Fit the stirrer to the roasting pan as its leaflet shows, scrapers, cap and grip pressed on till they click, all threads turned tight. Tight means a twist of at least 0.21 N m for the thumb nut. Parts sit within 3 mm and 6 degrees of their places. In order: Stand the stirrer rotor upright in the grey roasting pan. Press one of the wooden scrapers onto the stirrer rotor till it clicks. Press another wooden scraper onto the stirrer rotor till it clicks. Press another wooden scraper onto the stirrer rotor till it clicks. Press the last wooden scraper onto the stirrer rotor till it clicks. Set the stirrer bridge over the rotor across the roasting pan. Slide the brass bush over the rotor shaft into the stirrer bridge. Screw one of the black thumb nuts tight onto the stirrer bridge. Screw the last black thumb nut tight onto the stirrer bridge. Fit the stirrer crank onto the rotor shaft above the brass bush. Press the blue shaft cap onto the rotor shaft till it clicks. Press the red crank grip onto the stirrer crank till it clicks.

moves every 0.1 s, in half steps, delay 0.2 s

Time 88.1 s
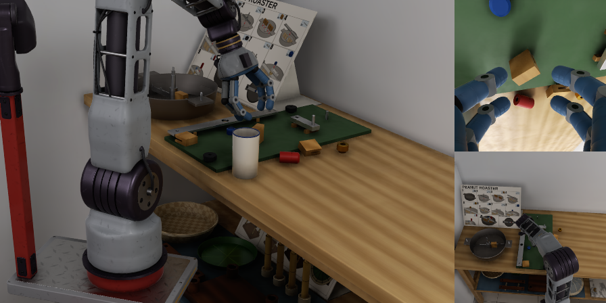C522 R519639653532594488586477547045t518469647i518530646m482530647r482469647e455547583

R512494496553562517500
R512498496552560518500
R510502497549556518500
R508506497545550516500
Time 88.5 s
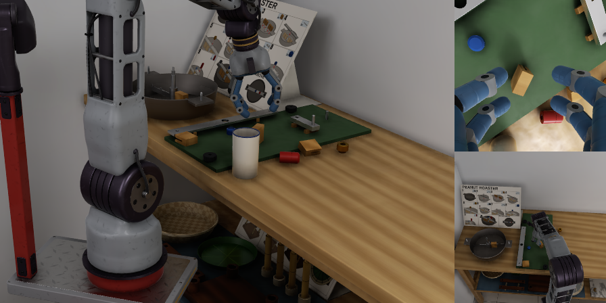C522 R521637653519597512598481499045t518469647i518531646m482530647r482469647e452547577

R505510496534540512500
R503510498523528507500
R502508499512514503500
hold
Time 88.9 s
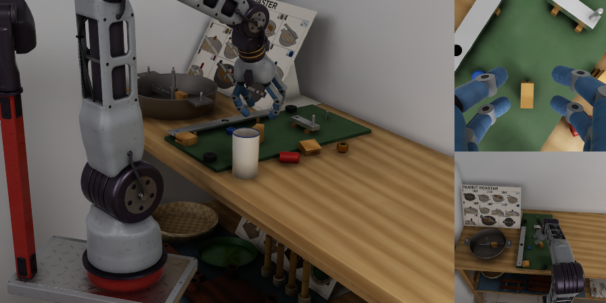C522 R522639654517593534592497462045t518469647i518531646m482530647r482469647e447547572

R500500500500500500500
R500500500
R500502500t500502500i500499500m500498500r500502500
R497514502500498500500t500505500i500495500m500495500r500506500
R495526504501498502500t500505500m500495500
